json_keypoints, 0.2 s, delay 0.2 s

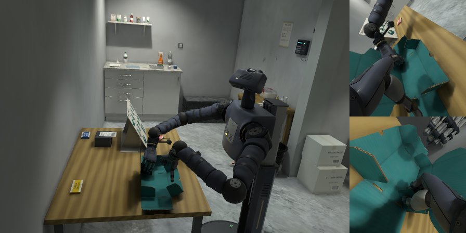R 554 -65 33, 25 1 -97, -3 100 0, 0, tips 17 41 123, 20 55 126, 4 49 124, -12 47 120, -26 50 109. L 461 116 126, 17 1 -99, -5 100 0, 96, tips 15 30 112, 21 -122 114, 4 -123 115, -13 -123 111, -29 -114 95. Base. Camera 654 1284 861, -16 -93 -34, -99 14 8
{"right": {"points": [524.3, -66.0, 149.3, 554.5, -75.1, 33.1, 554.0, -55.1, 33.1], "thumb": [17.1, 41.3, 122.9], "index": [19.9, 55.2, 126.3], "middle": [4.2, 49.3, 124.1], "ring": [-11.5, 46.6, 120.3], "little": [-26.4, 49.6, 108.8]}, "left": {"points": [441.5, 115.2, 244.8, 458.5, 174.2, 126.5, 464.1, 58.4, 126.4], "thumb": [15.0, 30.1, 111.9], "index": [20.9, -122.1, 113.8], "middle": [3.8, -122.6, 115.5], "ring": [-12.6, -122.5, 111.3], "little": [-28.6, -114.0, 95.1]}, "base": [0.0, 0.0, 0.000]}

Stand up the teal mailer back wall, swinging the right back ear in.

{"right": {"points": [525.9, -64.3, 143.5, 554.7, -73.7, 26.9, 554.1, -53.7, 26.9], "thumb": [13.5, 62.4, 113.0], "index": [19.4, 33.7, 116.4], "middle": [4.6, 46.7, 122.8], "ring": [-11.5, 46.5, 120.3], "little": [-32.3, 49.4, 109.3]}, "left": {"points": [464.2, 147.6, 228.2, 456.9, 205.4, 108.4, 456.7, 89.9, 108.4], "thumb": [15.1, 19.5, 118.8], "index": [20.8, -102.0, 124.9], "middle": [3.9, -102.8, 125.5], "ring": [-12.6, -102.7, 121.6], "little": [-27.7, -99.0, 105.1]}}
